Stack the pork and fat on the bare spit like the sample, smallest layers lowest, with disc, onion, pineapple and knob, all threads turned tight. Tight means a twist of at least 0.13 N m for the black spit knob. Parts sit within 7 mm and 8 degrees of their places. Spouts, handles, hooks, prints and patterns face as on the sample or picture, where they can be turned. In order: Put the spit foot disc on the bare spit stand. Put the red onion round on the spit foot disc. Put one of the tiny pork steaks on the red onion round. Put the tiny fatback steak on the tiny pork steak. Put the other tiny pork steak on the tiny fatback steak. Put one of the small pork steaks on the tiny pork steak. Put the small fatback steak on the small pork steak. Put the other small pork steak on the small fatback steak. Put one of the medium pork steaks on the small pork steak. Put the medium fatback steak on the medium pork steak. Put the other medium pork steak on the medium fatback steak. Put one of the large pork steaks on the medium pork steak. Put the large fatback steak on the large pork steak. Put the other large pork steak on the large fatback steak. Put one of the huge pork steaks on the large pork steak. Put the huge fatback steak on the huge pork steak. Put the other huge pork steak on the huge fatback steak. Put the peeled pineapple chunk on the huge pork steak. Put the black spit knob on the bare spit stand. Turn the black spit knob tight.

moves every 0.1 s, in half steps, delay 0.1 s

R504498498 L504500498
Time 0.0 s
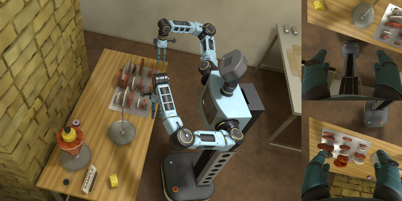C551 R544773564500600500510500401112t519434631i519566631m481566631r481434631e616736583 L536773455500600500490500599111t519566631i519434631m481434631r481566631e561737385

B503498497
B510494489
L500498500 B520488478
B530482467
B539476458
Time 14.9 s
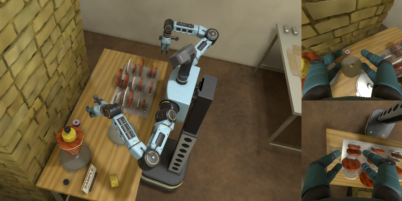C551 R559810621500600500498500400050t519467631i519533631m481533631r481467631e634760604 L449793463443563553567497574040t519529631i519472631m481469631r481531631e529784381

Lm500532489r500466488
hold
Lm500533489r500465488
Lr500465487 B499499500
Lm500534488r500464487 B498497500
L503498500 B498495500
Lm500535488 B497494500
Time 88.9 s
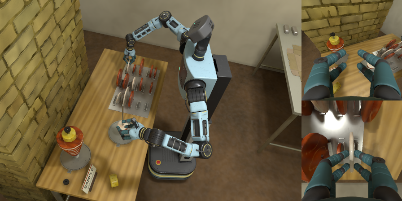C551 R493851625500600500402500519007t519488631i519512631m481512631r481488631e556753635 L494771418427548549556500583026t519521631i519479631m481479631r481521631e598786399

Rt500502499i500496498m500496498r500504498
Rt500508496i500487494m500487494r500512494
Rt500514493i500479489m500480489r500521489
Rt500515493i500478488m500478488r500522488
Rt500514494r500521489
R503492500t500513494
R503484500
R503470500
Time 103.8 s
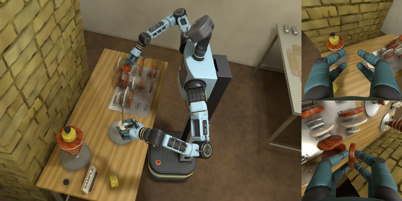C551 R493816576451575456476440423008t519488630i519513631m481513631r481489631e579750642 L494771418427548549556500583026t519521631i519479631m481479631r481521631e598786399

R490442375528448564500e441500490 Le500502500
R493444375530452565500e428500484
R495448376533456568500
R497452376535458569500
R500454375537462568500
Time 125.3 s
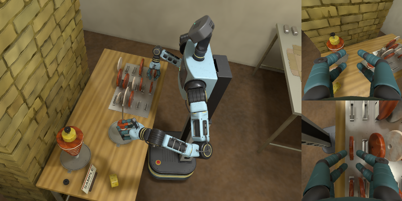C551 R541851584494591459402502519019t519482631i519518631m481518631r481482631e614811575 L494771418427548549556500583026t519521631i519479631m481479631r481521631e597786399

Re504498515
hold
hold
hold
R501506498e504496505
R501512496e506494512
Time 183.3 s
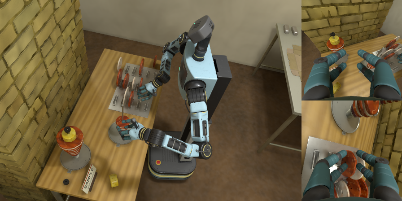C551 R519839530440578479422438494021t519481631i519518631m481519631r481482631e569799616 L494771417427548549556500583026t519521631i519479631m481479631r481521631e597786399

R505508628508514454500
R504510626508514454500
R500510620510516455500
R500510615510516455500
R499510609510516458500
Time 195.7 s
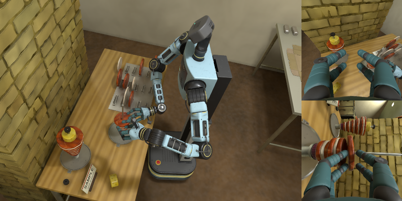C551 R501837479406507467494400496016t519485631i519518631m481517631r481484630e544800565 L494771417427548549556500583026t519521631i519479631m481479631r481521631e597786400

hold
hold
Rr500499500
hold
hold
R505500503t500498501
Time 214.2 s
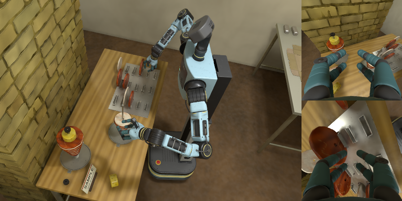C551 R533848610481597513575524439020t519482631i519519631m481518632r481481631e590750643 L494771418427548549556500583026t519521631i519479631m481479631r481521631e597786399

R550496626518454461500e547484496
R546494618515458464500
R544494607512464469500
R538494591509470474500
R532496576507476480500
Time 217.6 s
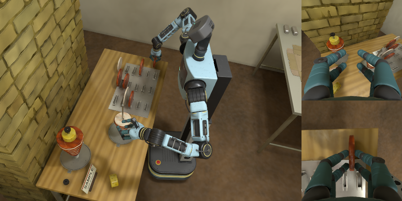C551 R548858646506597524598499478010t519487632i519513632m481513632r481487632e595748642 L494771418427548549556500583026t519521631i519479631m481479631r481521631e597786399

Rt500509495i500484492m500484492r500515493
Rt500512493i500478489m500478489r500521490
Ri500480490m500480490r500519491
R501492498
R501484498r500519491
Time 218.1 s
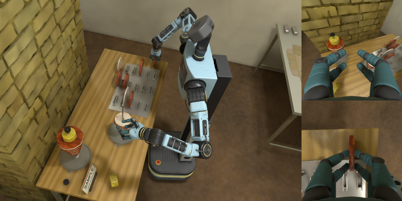C551 R548858647506597524598499478006t519489630i519512631m481511631r481488631e595748642 L494771418427548549556500583026t519521631i519479631m481479631r481521631e597786399

R501470498e526494499
R503456500
R503440500
R503432500
R501434498
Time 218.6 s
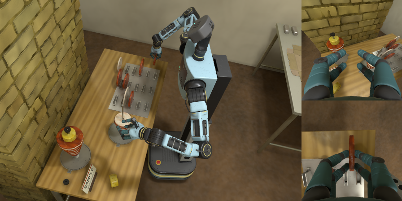C551 R548850647506597524598500478006t519489630i519512631m481511631r481488631e600746642 L494771418427548549556500583026t519521631i519479631m481479631r481521631e597786399

R501446498
R501464498
hold
hold
hold
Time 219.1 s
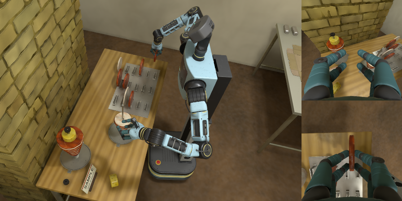C551 R548841646506597524598500478006t519489630i519512631m481511631r481488631e606743640 L494771418427548549556500583026t519521631i519479631m481479631r481521631e597786399

R496490485
R489480467
R478468445e493512503
R470460428500502503500
R464454413499504504500
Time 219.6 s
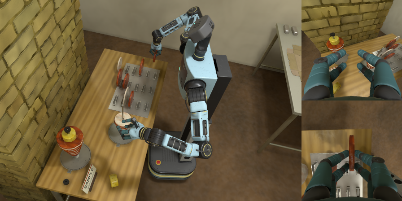C551 R544837639506597524598500478006t519489630i519512631m481511631r481488631e605744640 L494771418427548549556500583026t519521631i519479631m481479631r481521631e597786399

R459450405498506506500
R452448398497508508500
R448446394497510510500
R444446389496514512500
R441446390496518517500
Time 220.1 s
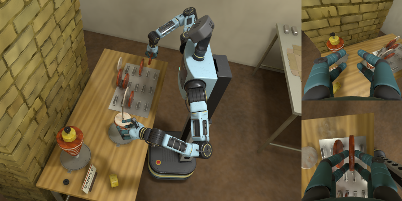C551 R535827619502597523596505473006t519489630i519512631m481511631r481488631e598746642 L494771418427548549556500583026t519521631i519479631m481479631r481521631e597786399

R437448389493522520500
R434450392491526523500
R431450393489530526500
R430452394486534530500
R432454395483538534500
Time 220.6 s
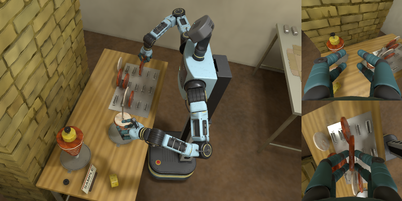C551 R520816596490598519587518455006t519489630i519512631m481511631r481488631e578750642 L494771418427548549556500583026t519521631i519479631m481479631r481521631e597786399

R434456397481540538500e412502475
R438456397477544540500t500511495
R440454398472546539500
R445452397467548540500
R450452398463550542500
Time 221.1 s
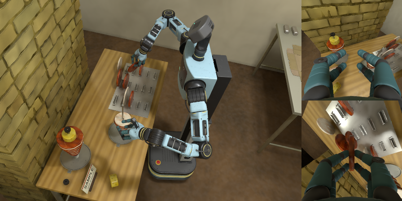C551 R505807573468594510562529427006t519489630i519511631m481511631r481488631e559751636 L494771418427548549556500583026t519521631i519479631m481479631r481521631e597786400

R456450396458550542500
R462450395454550541500
R469450392449548540500e433510445
R471450392444548541500e435512439
R478448389439546540500
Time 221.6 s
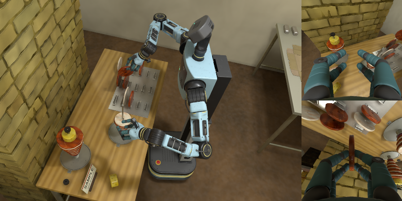C551 R495796550443582499522514404006t519489630i519511631m481511631r481488631e544753626 L494771418427548549556500583026t519521631i519479631m481479631r481521631e597786400

R485448386436544538500
R493450385432540537500
R498454386429538535500
R503460385424534534500
R509466384421532532500
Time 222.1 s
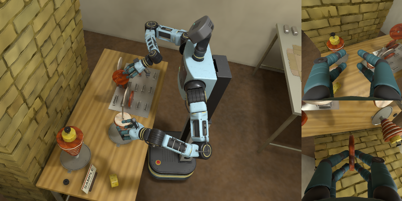C551 R492784522419557485491463408006t519489630i519511631m481511631r481488631e528761606 L494771417427548549556500583026t519521631i519479631m481479631r481521631e597786399

R514476383419526531500
R519486386416522529500e488564399
R523502389414516528500t500510496r500519490e501566405
R527514392413512526500
R530530399413506526500
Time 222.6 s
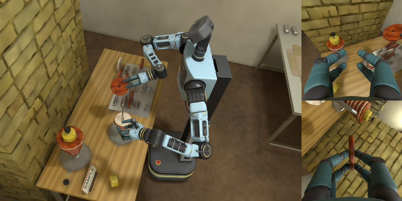C551 R494781498408530475489418443006t519489630i519511631m481511631r481489631e525772588 L494771417427548549556500583026t519521631i519479631m481479631r481521631e597786399

R531540407417502524500e534574428
R531548422426496521500e536564442
R528548436440494516500e534550453
R519540462463494511500e524534470
R512528484
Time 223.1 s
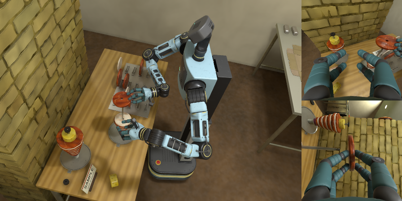C551 R500789480405500468502400496006t519489630i519512631m481511631r481489630e531787572 L494771417427548549556500583026t519521631i519479631m481479631r481521631e598786400

hold
hold
R502502504
hold
hold
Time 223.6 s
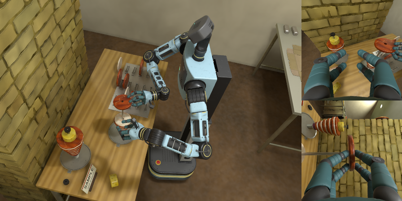C551 R500792479406497467503400499006t519489630i519512631m481511631r481489630e533789571 L494771418427548549556500583026t519521631i519479631m481479631r481521631e597786399

R503498502499500502500
hold
R503500502498500503500
R503502502495500507500
R505504503495500511500
R507508505494500513500
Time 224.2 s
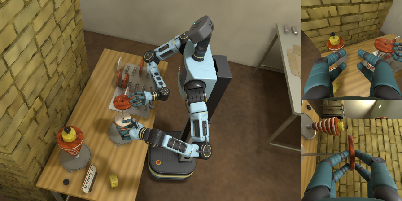C551 R501793478406494467506400501006t519489630i519512631m481511631r481489630e533790570 L494771417427548549556500583026t519521631i519479631m481479631r481521631e597786399

R507516505494500513500
R505522503
R503530502
R503542502i500480490m500480490r500518492
R502560504e512514494
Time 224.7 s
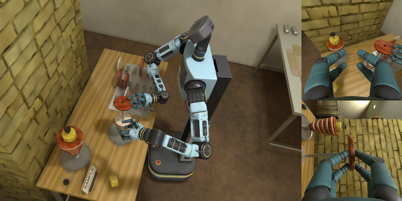C551 R501798479406488467511401504006t519489630i519511631m481511631r481489630e535792570 L494771417427548549556500583026t519521631i519479631m481479631r481521631e597786399

R502580504500500500500e517518490
R502598504502500497500e524524487
R503610502503500490500e529528486
R503606502506500482500e527526490
R503596502509500474500e522520493
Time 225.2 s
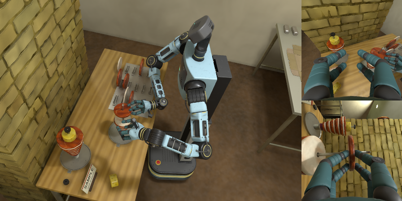C551 R501817479406491467508400503006t519489630i519511631m481511631r481489630e539796568 L494771417427548549556500583026t519521631i519479631m481479631r481521631e597786399

R500574503509500474500e514514498
R500552503508500479500e508508499
R500530503505500486500t500505498i500490495m500489495r500509496
Rt500499500i500499500m500499500r500499500
Rt500498500i500502500m500502500r500498500
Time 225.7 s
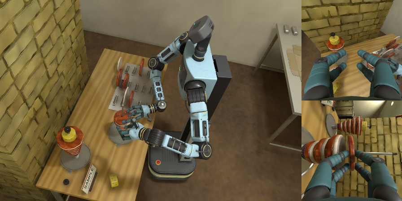C551 R501831479406508468493400498007t519488630i519512631m481512631r481488630e542799568 L494771417427548549556500583026t519521631i519479631m481479631r481521631e597786399

R503500502t500496500i500504500m500504500r500496500
Rt500496500r500496500
hold
Rt500498500r500498500
Rt500498500r500498500
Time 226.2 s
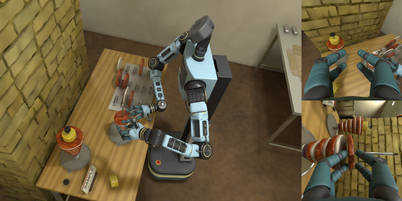C551 R501831479406508467492400497016t519484630i519516631m481516632r481484630e542799568 L494771417427548549556500583026t519521631i519479631m481479631r481521631e597786399

Rr500498500
Rt500498501
Rt500498501r500498501
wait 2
R509500504
R517498507r500498500
R537496514
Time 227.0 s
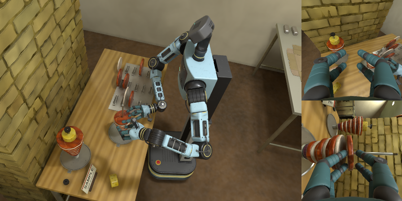C551 R501831479406508468492400497017t519483631i519517631m481516632r481483631e542799568 L494771417427548549556500583026t519521631i519479631m481479631r481521631e597786399

R549494520502500501500t500496500i500504500m500505500r500496500
R555490529512498501500t500496500r500497500
R545488537524498500500t500496500r500497500e493494527
R530490544540496499500t499500500r500501500e481484533
R516490550552494500500t500501500r500501500e475476536
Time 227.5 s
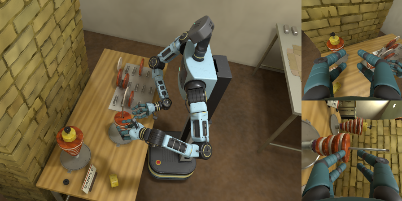C551 R511829484406512467492401488027t519477631i519520631m481521632r481477631e542799573 L494771418427548549556500583026t519521631i519479631m481479631r481521631e597786400

R507492556564490499500t500502500e470470542
R500492562572488499500e465462546
R494494567577484498500e463452549
R489496571583480497500e460442550
R487500574584476496500e462434554
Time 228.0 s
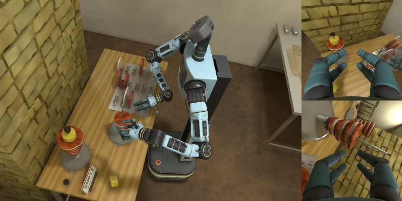C551 R512829497409529469494419442025t518479631i519520631m481521632r481479631e535791584 L494771417427548549556500583026t519521631i519479631m481479631r481521631e597786400

R484502577586472497500e462428554
R485506580584468496500e466422555
R484508582582464495500e472418554
R487512581582460492500e477412550
R487514581580458491500e481408548
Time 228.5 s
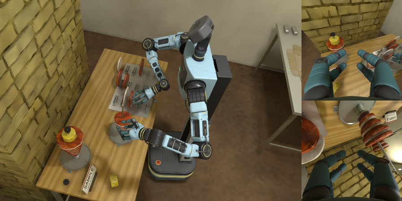C551 R509830511416547472509462408025t518479631i519520631m481521632r481479631e529778594 L494771417427548549556500583026t519521631i519479631m481479631r481521631e597786400

R488518580577454491500
R486520578576452490500e498422545
R487522574574448489500e512444555
R489522571571444486500e527466563
R490522566566442486500e530476561
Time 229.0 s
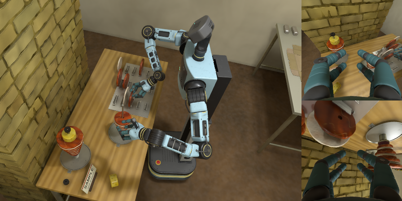C551 R506834528429567479541515410025t518479631i519520631m481521632r481479631e527761604 L494771417427548549556500583026t519521631i519479631m481479631r481521631e597786400

R492522560564440486500e531486554
R492522553556442486500e525488540
R492520546551444487500e521492529
R493518537540452489500e512486518
R498514528531462490500e506490509
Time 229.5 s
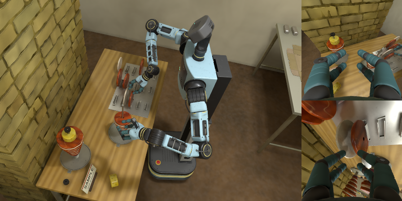C551 R504840541446583486578543455025t518479631i519520631m481521632r481479631e534757616 L494771418427548549556500583026t519521631i519479631m481479631r481521631e597786400

R499508519519476494500e504494505
hold
hold
hold
hold
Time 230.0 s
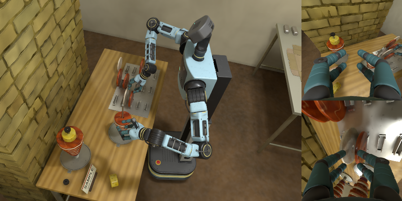C551 R504842544451586488585544471025t518479631i519520631m481521632r481479631e535756617 L494771418427548549556500583026t519521631i519479631m481479631r481521631e597786400

hold
hold
R503500502
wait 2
R502504501
R503512500
R502524494
R501536491
R501544491
R501544491
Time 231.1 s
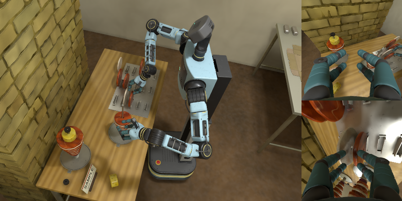C551 R504846543451586488585544471025t518479631i519520631m481521632r481479631e534758615 L494771418427548549556500583026t519521631i519479631m481479631r481521631e597786400

R500536493500498500500
R502524494t500505500i500494500m500493500r500505500
R501512498
Rt500505500i500494500m500493500r500505500
Rt500505500i500494500m500493499r500505500
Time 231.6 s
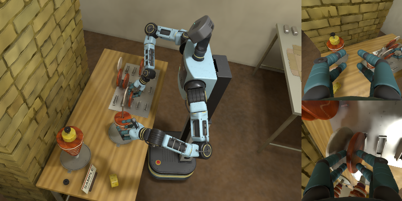C551 R503853542451586488585544472018t518483631i519517631m481517632r481482631e532763612 L494771417427548549556500583026t519521631i519479631m481479631r481521631e597786400

Rt500503500i500494500m500496499r500505500
Rt500501500i500497499r500502500
Rt500507497i500489495m500488495r500511496
Rt500513494i500480490m500480490r500519491
Rt500517492i500476487m500475487r500524488
R502492501t500515493
